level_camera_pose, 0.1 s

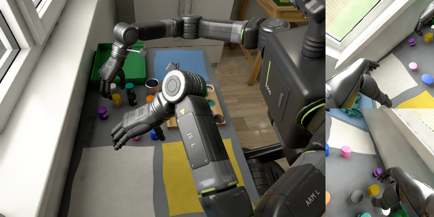R -182 613 651, 1 100 -1, -63 0 -77, 54, tips 15 12 124, 23 81 125, 7 81 125, -10 40 66, -21 40 59. L -59 510 358, 0 100 0, 100 0 2, 96, tips 15 12 123, 21 -106 124, 4 -106 125, -13 -107 122, -28 -104 102. Base. Camera 687, 0 74 67, 100 0 0
R454653413501600499437500423054t500500500i500500500m500500500r500500500l500500500 L485628339500600500600500502096t500500500i500500500m500500500r500500500l500500500 B500500500

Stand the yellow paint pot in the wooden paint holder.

R454654413500600500437500423054 L485628340
